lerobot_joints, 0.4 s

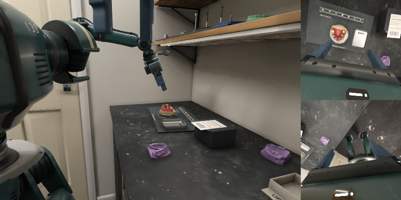R joints 128 7 -89 86 -52 97 -98, 350 45 374, 0 0 -100, 0 -100 0, 110. L joints 63 136 -73 118 99 -57 16, 211 604 194, 33 20 -92, 50 -86 -1, 110. Torso joints 384. Base. Camera 482 -192 340, -37 90 -25, 92 38 1
{"right_j1.pos": 128.2, "right_j2.pos": 6.8, "right_j3.pos": -89.1, "right_j4.pos": 86.2, "right_j5.pos": -52.3, "right_j6.pos": 97.2, "right_j7.pos": -97.8, "right_grip.pos": 100, "left_j1.pos": 62.7, "left_j2.pos": 136.1, "left_j3.pos": -73.4, "left_j4.pos": 117.9, "left_j5.pos": 99.4, "left_j6.pos": -56.5, "left_j7.pos": 15.7, "left_grip.pos": 100, "t1.pos": 384.4, "forward.pos": 0.0, "left.pos": 0.0, "turn_left.pos": 0.0}

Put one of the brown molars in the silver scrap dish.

{"right_j1.pos": 128.2, "right_j2.pos": 6.8, "right_j3.pos": -89.1, "right_j4.pos": 86.2, "right_j5.pos": -52.3, "right_j6.pos": 97.2, "right_j7.pos": -97.8, "right_grip.pos": 100, "left_j1.pos": 64.7, "left_j2.pos": 135.3, "left_j3.pos": -86.5, "left_j4.pos": 112.5, "left_j5.pos": 89.3, "left_j6.pos": -41.7, "left_j7.pos": 22.0, "left_grip.pos": 100, "t1.pos": 384.4, "forward.pos": -0.1, "left.pos": 0.0, "turn_left.pos": 0.0}
